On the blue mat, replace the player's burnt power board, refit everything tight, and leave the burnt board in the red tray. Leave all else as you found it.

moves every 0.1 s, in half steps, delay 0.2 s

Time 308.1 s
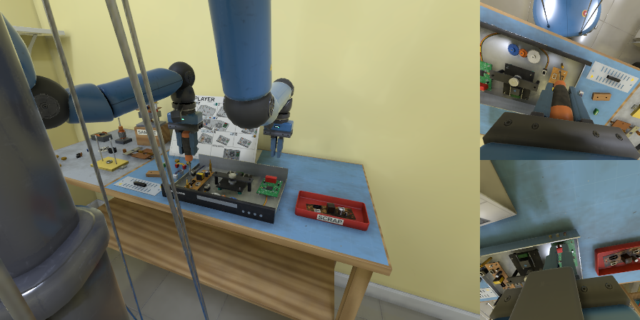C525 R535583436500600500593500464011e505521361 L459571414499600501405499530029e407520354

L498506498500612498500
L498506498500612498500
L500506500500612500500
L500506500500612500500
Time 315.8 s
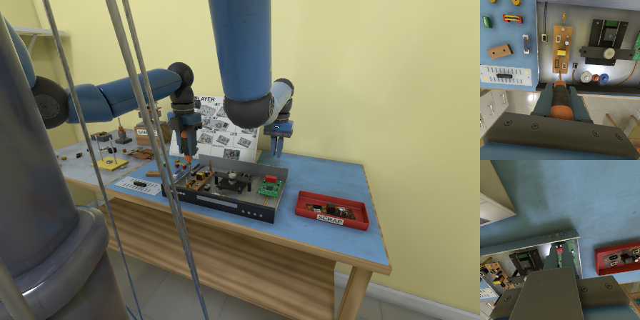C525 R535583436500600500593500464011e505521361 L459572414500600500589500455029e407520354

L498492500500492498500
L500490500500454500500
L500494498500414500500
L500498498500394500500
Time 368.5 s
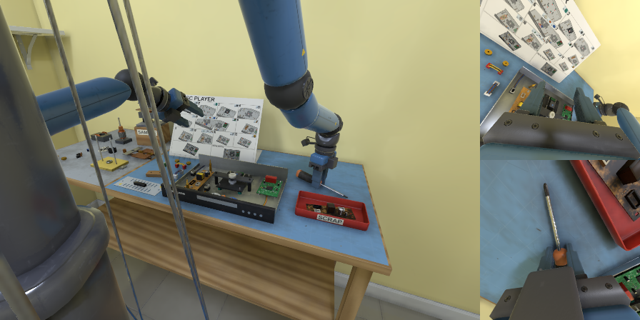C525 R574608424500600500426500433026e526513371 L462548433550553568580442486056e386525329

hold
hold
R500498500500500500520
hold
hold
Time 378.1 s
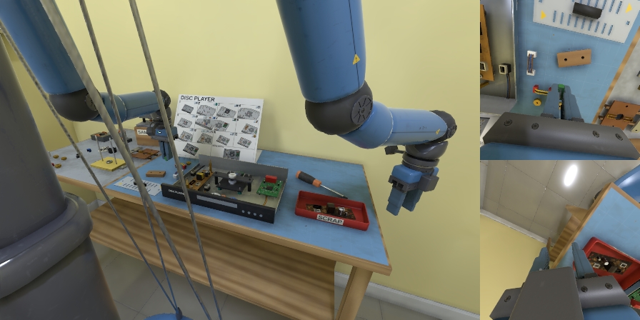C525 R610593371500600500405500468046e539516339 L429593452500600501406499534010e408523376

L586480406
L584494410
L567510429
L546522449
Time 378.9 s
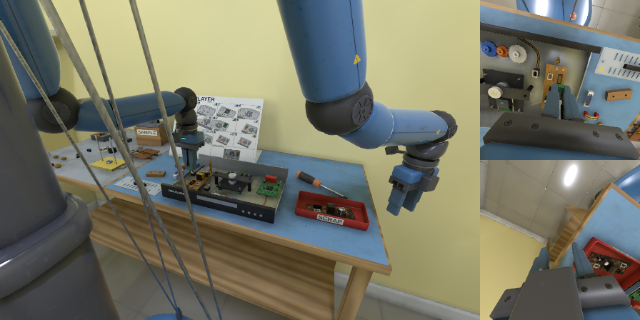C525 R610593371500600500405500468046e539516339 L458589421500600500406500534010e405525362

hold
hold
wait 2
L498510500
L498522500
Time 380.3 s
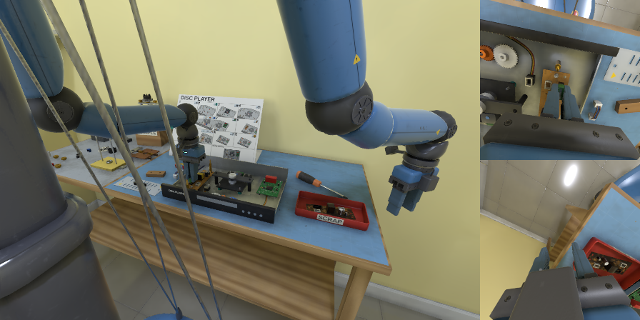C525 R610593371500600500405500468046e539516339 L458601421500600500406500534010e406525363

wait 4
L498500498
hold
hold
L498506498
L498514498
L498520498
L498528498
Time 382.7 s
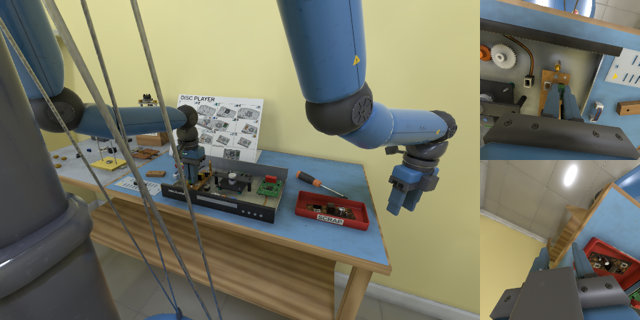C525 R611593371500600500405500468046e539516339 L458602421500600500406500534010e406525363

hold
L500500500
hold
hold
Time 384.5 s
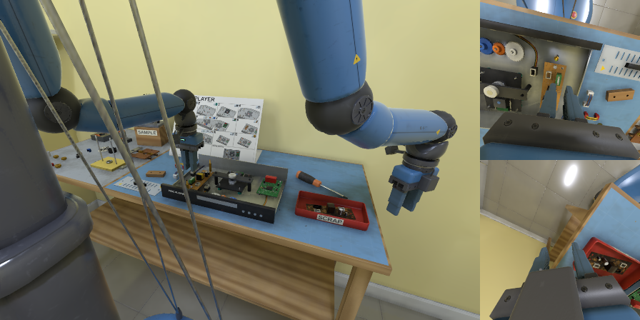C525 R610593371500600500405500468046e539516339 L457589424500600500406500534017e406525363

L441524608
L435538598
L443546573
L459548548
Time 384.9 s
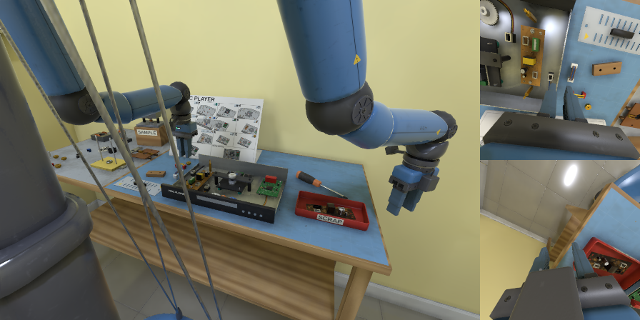C525 R610593371500600500405500468046e539516339 L445589448500600499406501534017e411522378

L478532524
L494512507
hold
hold
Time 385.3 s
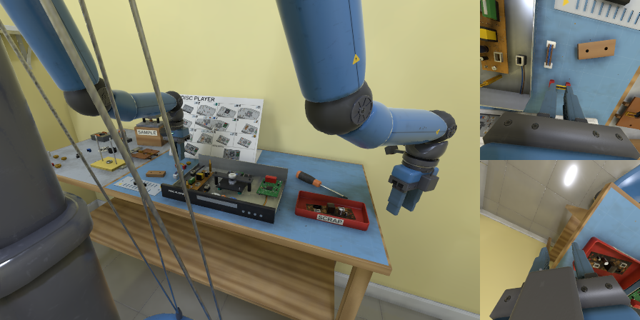C525 R610593371500600500405500468046e539516339 L437597457500600499406500534017e412521384

hold
hold
hold
L500500502
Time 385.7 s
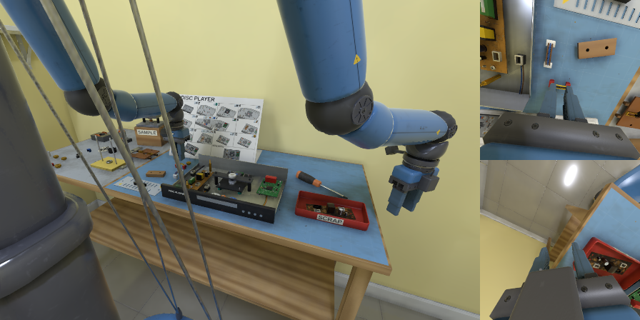C525 R610593371500600500405500468046e539516339 L438597458500600500406500534017e412521384

hold
L500500500
hold
hold
hold
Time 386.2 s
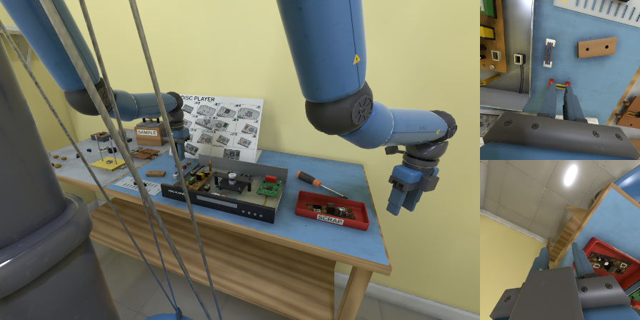C525 R610593371500600500405500468046e539516339 L438597458500600500406500534017e412521384

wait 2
L500502500500500500539
L502506500
L502508502
L500510502
L500512502
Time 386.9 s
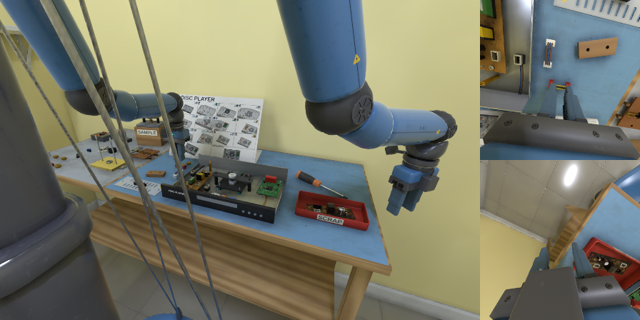C525 R610593371500600500405500468046e539516339 L438598458500600500406500534017e412521384

L502514500
L502522500
L500528500
L500522502
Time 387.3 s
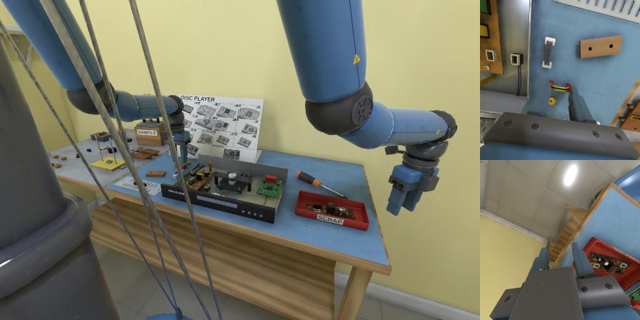C525 R610593371500600500405500468046e539516339 L438601458500600500406500534043e412521386

L500514500
L500506500
hold
hold
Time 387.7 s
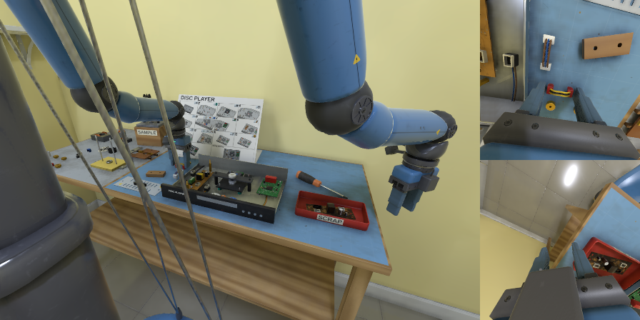C525 R610593371500600500405500468046e539516339 L438606458500600500406500534056e413520387

hold
L500500500500500500460
L500500500500500500460
L500500500500500500460
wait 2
L500498500500500500490
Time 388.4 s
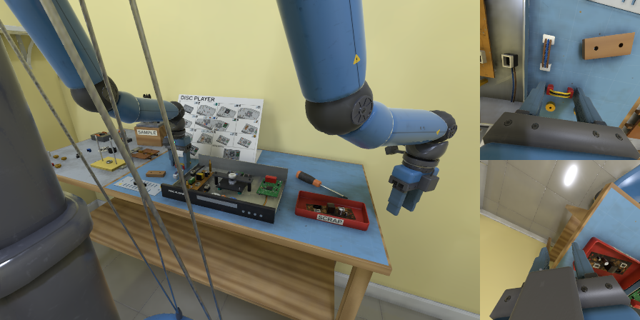C525 R610593371500600500405500468046e539516339 L438606458500600500406500534049e413520388

L500492500500500500490
L500480500500500500490
L501460496
L504432491
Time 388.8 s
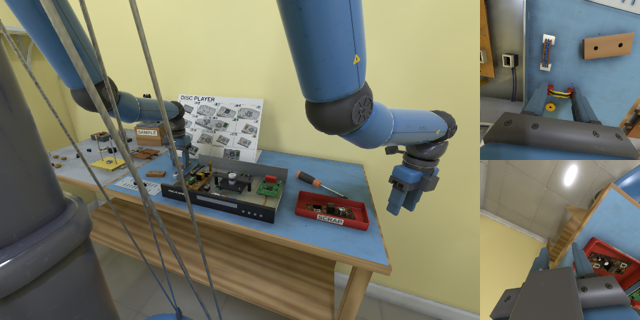C525 R610593371500600500405500468046e539516339 L438605459500600500406500534047e413520387

L515416479
L528412459
L543426438
L555448420
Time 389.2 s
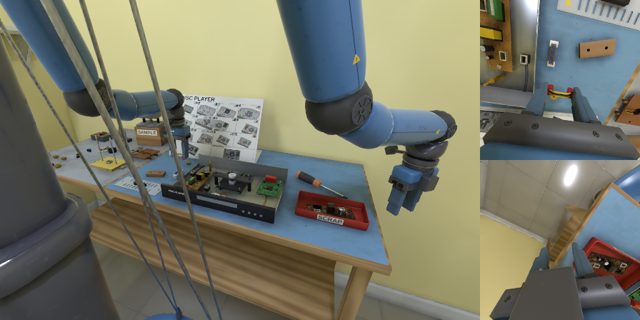C525 R610593371500600500405500468046e539516339 L440592456500600500406500534046e412522382

L563472410
L566494404
L566512404
L566528406
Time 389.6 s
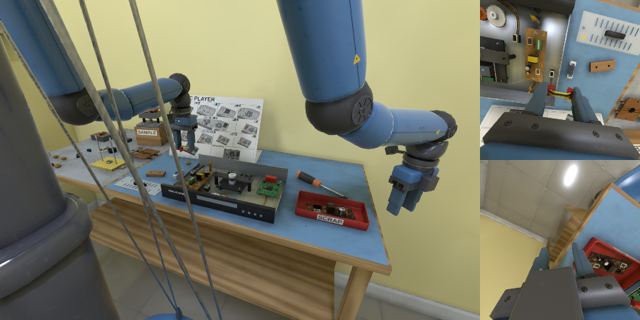C525 R610593371500600500405500468046e539516339 L453580438500600501406499534046e410524369

L557536418
L542538440
L524530464
L509514486498498500500
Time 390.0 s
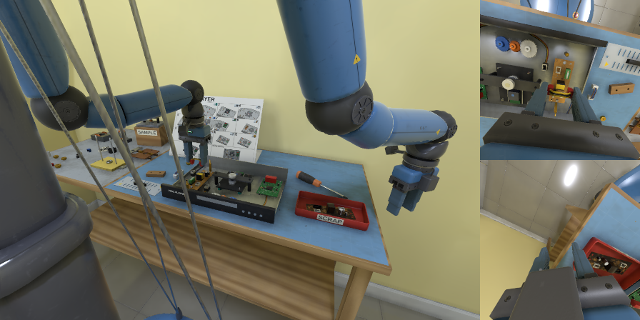C525 R610593371500600500405500468046e539516339 L465585421499600501406499534046e408524365

L503504497
hold
hold
hold
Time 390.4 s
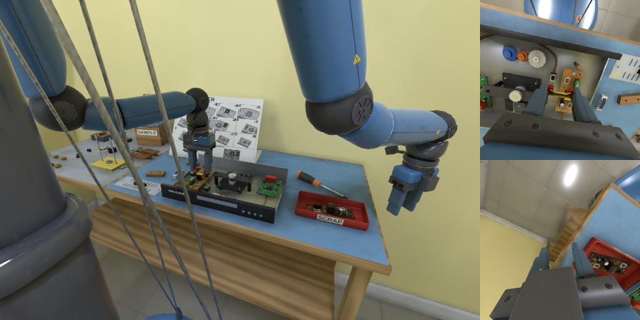C525 R610593371500600500405500468046e539516339 L468589416500600500406500533046e408524364

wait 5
L498510500
L498522498500502500500
L500534498
L500542500
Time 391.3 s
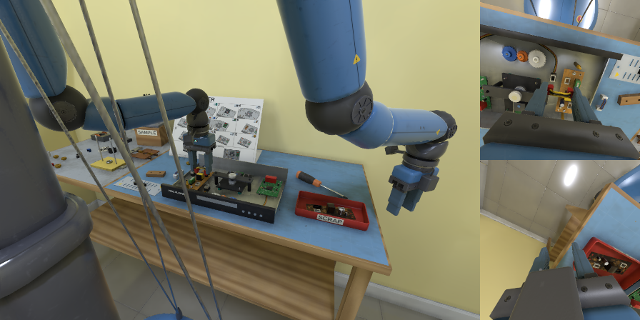C525 R610593371500600500405500468046e539516339 L468590416500600500406500534046e408524364

L500542500
L500534500
L500522500
L500512500
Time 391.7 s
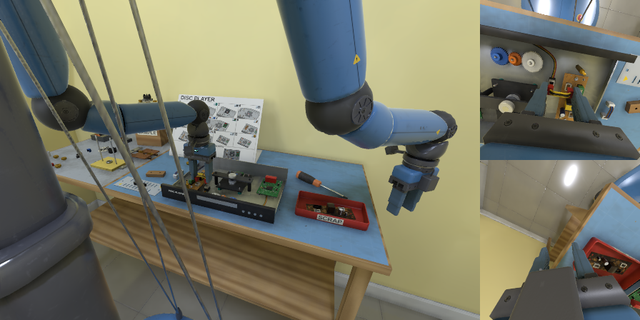C525 R610593371500600500405500468046e539516339 L468598416499600499406500534046e409524365

hold
hold
L498508500
L498516500
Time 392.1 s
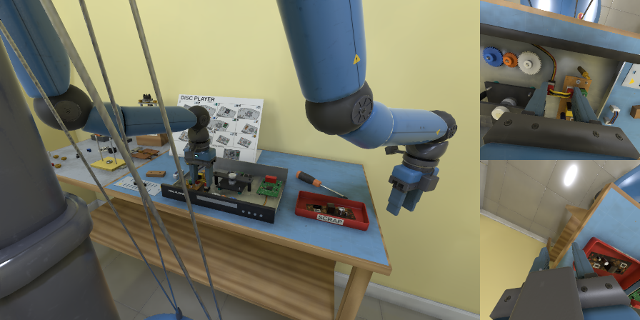C525 R610593371500600500405500468046e539516339 L468601416500600500406500534046e409524365

L498522500500500500500
L498528500
L498532500
L498536500
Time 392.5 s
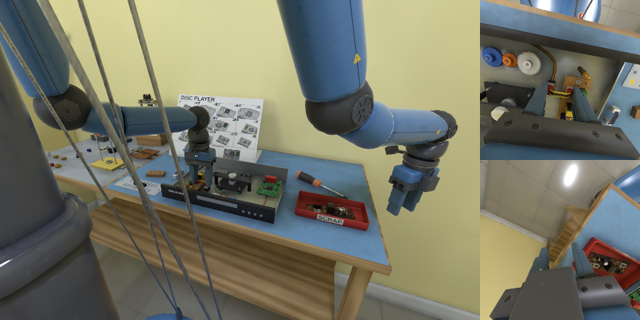C525 R610593371500600500405500468046e539516339 L468602416500600500406500534046e410524366

hold
L498534500
L498526500
L498514500
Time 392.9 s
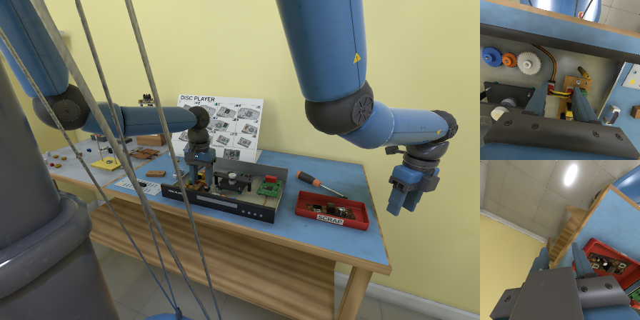C525 R610593370500600500405500468046e539516339 L468602416500600500406500534046e410524366

L498506500
L500498500
L500496500
L500494500
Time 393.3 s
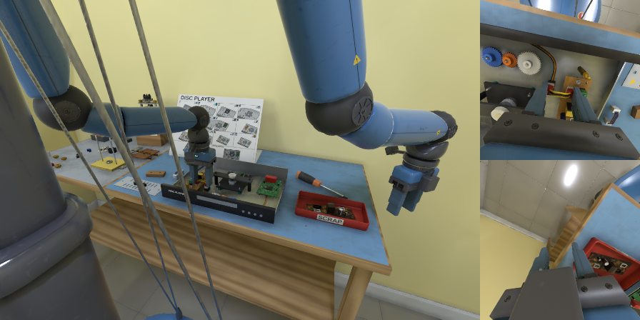C525 R610593371500600500405500468046e539517339 L468602416500600500406500534046e409525365

hold
hold
L500500500500500500500
hold
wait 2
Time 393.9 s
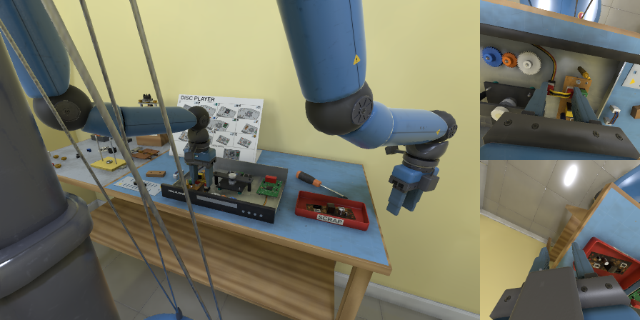C525 R610593371500600500405500468046e539516339 L468602416500600500406500534046e409524365

L498500500500500500510
L498500500500500500505
hold
hold
L498498500
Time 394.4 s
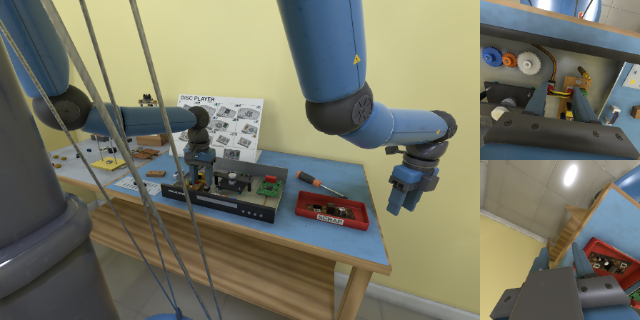C525 R610593371500600500405500468046e539516339 L468602416500600500406500534056e409524365

L500488500
L500472500
L500450502
L498432508500498500500
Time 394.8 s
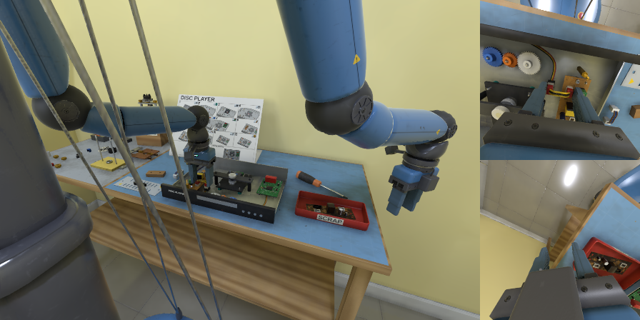C525 R610593371500600500405500468046e539516339 L468601416500600500406500534051e409524365

L497414522500490500500
L494400538500480500500
L482400555498462502500
L471412567498444502500
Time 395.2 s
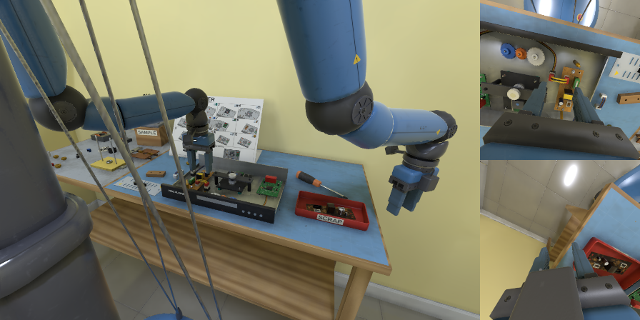C525 R610593371500600500405500468046e539516339 L467586419500600501405500531051e408524364

L462438569500428500500
L457464566500418500500
L450492559500412502500
L444518549500412502500
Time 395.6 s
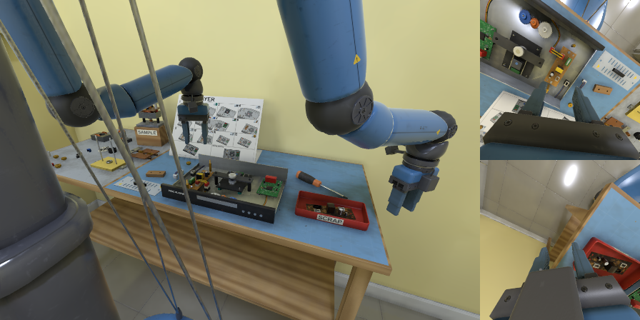C525 R610593371500600500405500468046e539516339 L462568432501600500400501492051e412524371

L443546534502414500500
L444568522502416500500
L449590507500428500500
L457604492500444500500
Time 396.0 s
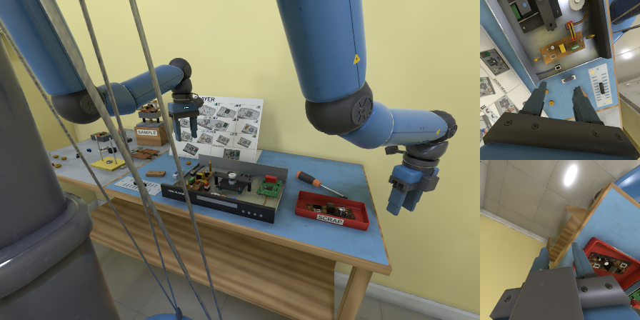C525 R610593371500600500405500468046e539516339 L448573443500600500432500427051e410523373

L471598483502462500500
L484578480502480500500
L493546486
hold
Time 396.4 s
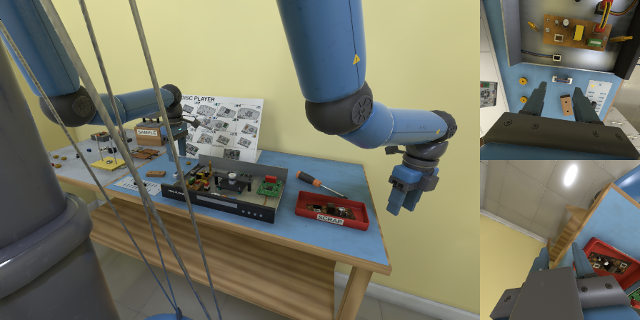C525 R610593371500600500405500468046e539516339 L441592442500600499463500407051e408524370

L500502500500500500500
hold
hold
hold
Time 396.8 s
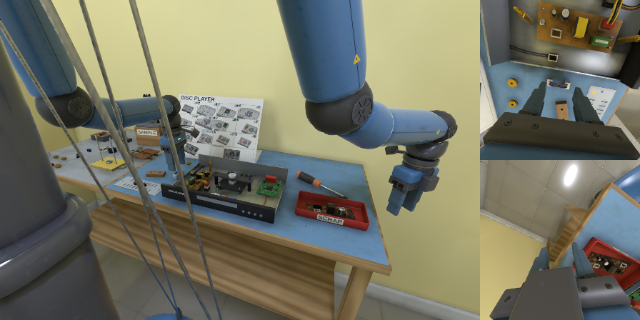C525 R610593371500600500405500468046e539516339 L440598440500600500466500406051e407524369

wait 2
L500508500500500500508
L502518502
L501528504
L501534504500502500500
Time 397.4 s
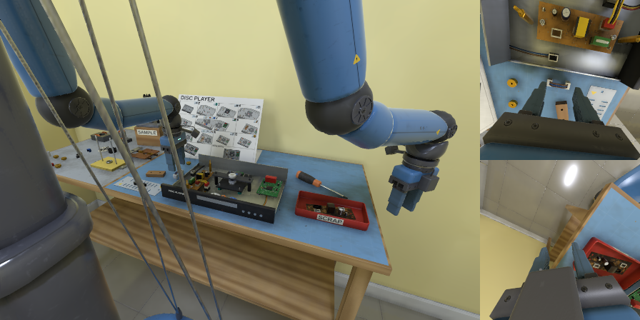C525 R610593371500600500405500468046e539516339 L440599440500600500466500406051e408524370

L500528502
L500518500
L500510500
hold
